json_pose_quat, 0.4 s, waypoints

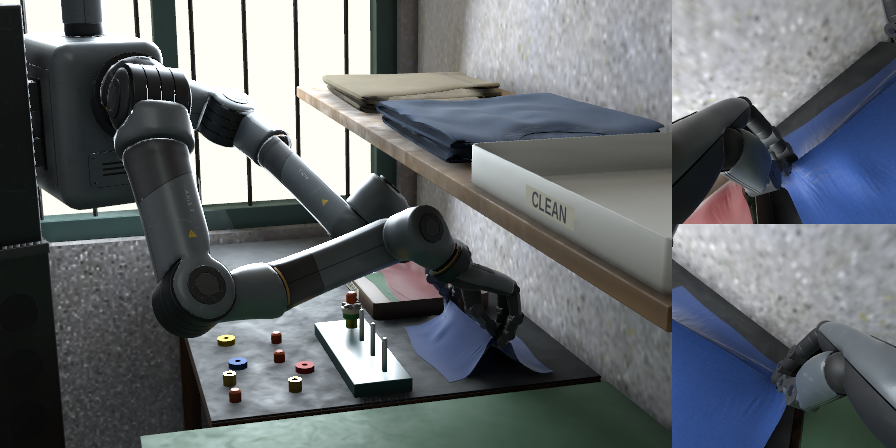R 526 -431 61, 14 -5 -99, 94 -30 15, 0, tips 18 50 119, 24 55 125, 6 53 124, -13 48 121. L 583 -253 59, 14 -4 -99, -93 33 -15, 0, tips 13 -42 120, 24 -48 124, 6 -55 122, -13 -48 121. Base. Camera -444 -1588 633, 49 83 -26, 86 -51 -1
{"right": {"position": [0.526, -0.431, 0.061], "rotation": [0.060, 0.804, 0.590, 0.042], "gripper": 0.000, "thumb": [0.018, 0.050, 0.119], "index": [0.024, 0.055, 0.125], "middle": [0.006, 0.053, 0.124], "ring": [-0.013, 0.048, 0.121]}, "left": {"position": [0.583, -0.253, 0.059], "rotation": [0.046, -0.574, 0.816, -0.058], "gripper": 0.000, "thumb": [0.013, -0.042, 0.120], "index": [0.024, -0.048, 0.124], "middle": [0.006, -0.055, 0.122], "ring": [-0.013, -0.048, 0.121]}, "base": [0.000, 0.000, 0.000]}

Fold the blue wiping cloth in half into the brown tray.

{"right": {"position": [0.522, -0.428, 0.091], "rotation": [0.111, 0.799, 0.586, 0.077], "thumb": [0.024, 0.081, 0.097], "index": [0.022, 0.026, 0.109], "middle": [0.006, 0.039, 0.117]}, "left": {"position": [0.578, -0.248, 0.089], "rotation": [0.080, -0.577, 0.806, -0.103], "thumb": [0.023, -0.077, 0.098], "index": [0.022, -0.021, 0.108], "middle": [0.006, -0.048, 0.118], "ring": [-0.012, -0.048, 0.121]}}
